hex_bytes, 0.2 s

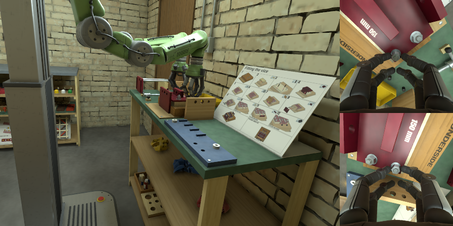R 129 200 988, 0 100 0, 75 0 66, 21, tips 18 -19 147, 18 18 147, -18 10 144, -18 -11 144. L 64 200 1166, 0 100 0, -92 0 38, 20, tips 18 18 146, 18 -18 147, -18 -9 144, -18 8 143. Base. Camera 1153, 2 29 96, 100 -8 0

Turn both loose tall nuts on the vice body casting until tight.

8138548038098002ACCFE80080C8028007F380B8008278148007E980D8118567FA81180F2ACD5D8008008008007F37F1800800800800800800800800800
